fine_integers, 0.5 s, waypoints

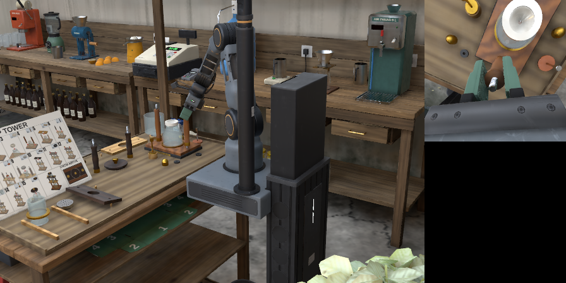R 462 -153 187, 41 27 -87, 55 -83 0, 24. Base. Camera -904 1451 833, 57 -75 -34, -80 -60 -4
46225,-15297,18699,-27874,-8370,-7223,2400,0,0,0

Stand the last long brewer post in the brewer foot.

46225,-15297,17699,-27962,-8214,-7228,3999,-1,0,-2
